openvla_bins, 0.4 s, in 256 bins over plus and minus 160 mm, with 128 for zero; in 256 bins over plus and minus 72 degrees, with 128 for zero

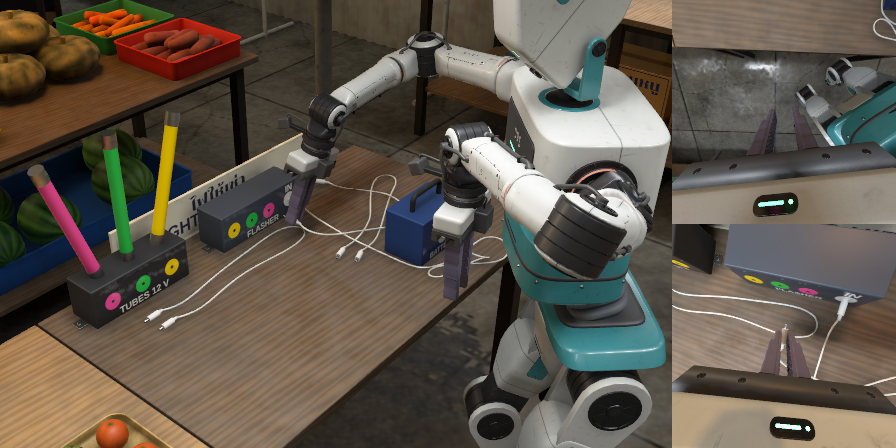R -91 -16 1874, -29 83 48, 54 -27 79, 11. L 196 100 1398, 0 84 54, 49 -47 74, 29. Base. Camera 1068, 0 -84 -54

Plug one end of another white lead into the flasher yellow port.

75 143 103 124 134 135 0 128 128 128 128 128 128 57 128 128 128
